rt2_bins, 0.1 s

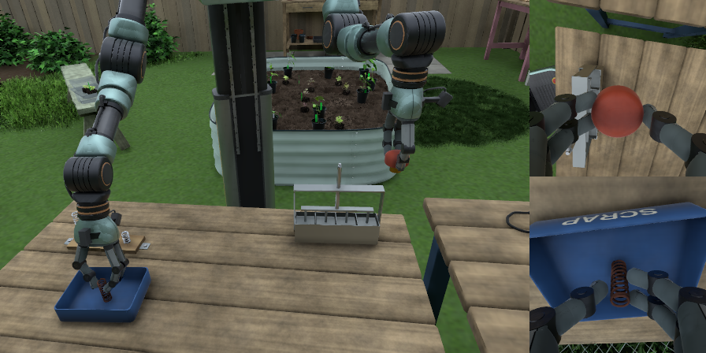R 557 -435 52, 28 -10 -95, 34 94 0, 18, tips 0 -18 145, 12 17 147, -12 17 147. L 598 195 269, 0 0 -100, 96 -28 0, 38, tips 0 29 146, 12 -26 146, -12 -26 146. Base. Camera 1178 -204 618, -84 18 -50, 23 97 -4

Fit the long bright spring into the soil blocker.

0 127 128 136 128 128 128 193 128 127 128 128 129 128 128 129 128 128 128 128 128 128 128 208 128 128 128 128 128 128 128 128 128 128 128 128
